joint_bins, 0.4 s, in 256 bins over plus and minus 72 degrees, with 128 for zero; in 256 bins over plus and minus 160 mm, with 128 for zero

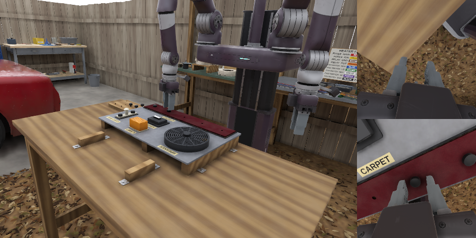R joints 5 35 50 104 0 -9 10, 303 -208 86, 0 0 -100, -26 -97 0, 36. L joints 40 19 57 106 -1 -2 -97, 247 345 132, 0 0 -100, -85 -53 0, 35. Torso joints 899. Base. Camera 1048 528 413, -70 -63 -35, -68 73 5

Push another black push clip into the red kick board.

158 124 125 124 127 139 99 98 128 128 128 128 128 128 128 94 128 128 128 128
